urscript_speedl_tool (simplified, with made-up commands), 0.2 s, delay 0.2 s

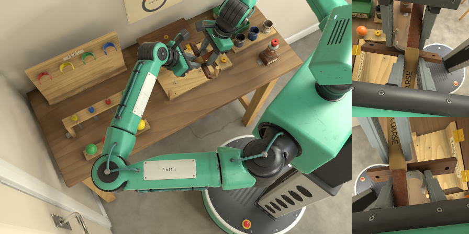R 110 991 654, -34 93 -16, -43 0 90, 47. L 71 980 623, 66 69 30, 39 3 -92, 21. Base. Camera 1261, 0 92 39, 100 0 0

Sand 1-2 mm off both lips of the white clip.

right: speedl(in_tool([0.007, -0.004, 0.003, 0.00, 0.00, 0.00]), a=5)
right: rq_move(160)
left: speedl(in_tool([-0.136, -0.060, -0.087, 0.00, 0.00, 0.00]), a=5)
left: rq_move(255)
set_base([0.000, 0.000, 0.00])
